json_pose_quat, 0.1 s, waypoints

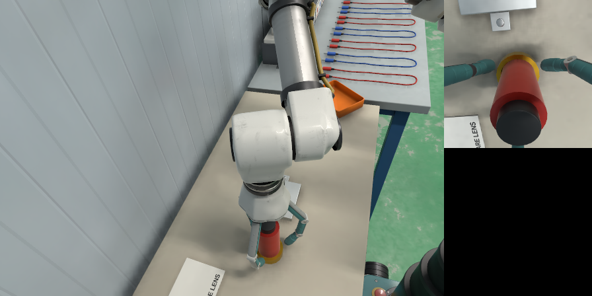R 393 94 35, 0 0 -100, -78 62 0, 63, tips 0 -38 199, 33 19 200, -33 19 199. Camera 308 371 614, 32 -63 -71, -94 -31 -15
{"arm": {"position": [0.393, 0.094, 0.035], "rotation": [0.000, 0.434, -0.901, -0.001], "gripper": 0.063, "thumb": [0.000, -0.038, 0.199], "index": [0.033, 0.019, 0.200], "middle": [-0.033, 0.019, 0.199]}}

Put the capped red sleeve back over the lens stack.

{"arm": {"position": [0.393, 0.095, 0.035], "rotation": [-0.003, 0.435, -0.901, -0.001], "gripper": 0.054, "thumb": [0.000, -0.033, 0.199], "index": [0.030, 0.017, 0.200], "middle": [-0.029, 0.017, 0.199]}}
